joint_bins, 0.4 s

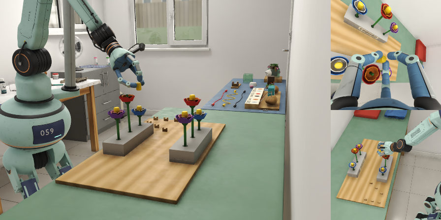R joints -22 7 128 59 -25 23, 512 120 241, 78 -4 -62, 20 -93 31, 16, tips 0 -17 147, 11 6 144, -15 9 147. Torso joints 255. Base. Camera 1316 -598 406, -67 70 -25, 73 68 -3

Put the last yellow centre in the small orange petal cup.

125 124 152 90 100 166 1 128 128 128 128 128 128 128 128 128 128 128 128 128
